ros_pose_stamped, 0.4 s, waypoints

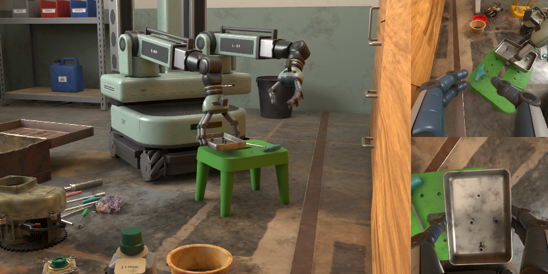R 579 -105 230, 28 0 -96, -3 -100 0, 104, tips 0 -63 145, 12 59 147, -12 59 147. L 608 121 341, 42 -60 -68, -82 -57 0, 40, tips 0 29 145, 12 -28 147, -12 -28 147. Camera 1989 -900 585, -87 45 -21, 46 89 0
right_pose: {position: {x: 0.5786, y: -0.1053, z: 0.2295}, orientation: {x: -0.990, y: 0.014, z: -0.139, w: 0.000}}
right_gripper: {position: 0.1045}
right_thumb: {thumb_x: 0.0000, thumb_y: -0.0629, thumb_z: 0.1454}
right_index: {index_x: 0.0115, index_y: 0.0588, index_z: 0.1470}
right_middle: {middle_x: -0.0115, middle_y: 0.0586, middle_z: 0.1466}
left_pose: {position: {x: 0.6084, y: 0.1214, z: 0.3412}, orientation: {x: 0.813, y: -0.423, z: 0.355, w: 0.183}}
left_gripper: {position: 0.0399}
left_thumb: {thumb_x: 0.0000, thumb_y: 0.0291, thumb_z: 0.1451}
left_index: {index_x: 0.0115, index_y: -0.0280, index_z: 0.1468}
left_middle: {middle_x: -0.0115, middle_y: -0.0279, middle_z: 0.1465}

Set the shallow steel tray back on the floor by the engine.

right_pose: {position: {x: 0.5975, y: -0.2650, z: 0.2214}, orientation: {x: -0.977, y: 0.162, z: -0.136, w: -0.023}}
right_gripper: {position: 0.0895}
right_thumb: {thumb_x: 0.0000, thumb_y: -0.0427, thumb_z: 0.1470}
right_index: {index_x: 0.0115, index_y: 0.0434, index_z: 0.1480}
right_middle: {middle_x: -0.0115, middle_y: 0.0413, middle_z: 0.1475}
left_pose: {position: {x: 0.6083, y: 0.1214, z: 0.3414}, orientation: {x: 0.813, y: -0.423, z: 0.356, w: 0.183}}
left_gripper: {position: 0.0398}
left_index: {index_x: 0.0115, index_y: -0.0275, index_z: 0.1467}
left_middle: {middle_x: -0.0115, middle_y: -0.0280, middle_z: 0.1465}
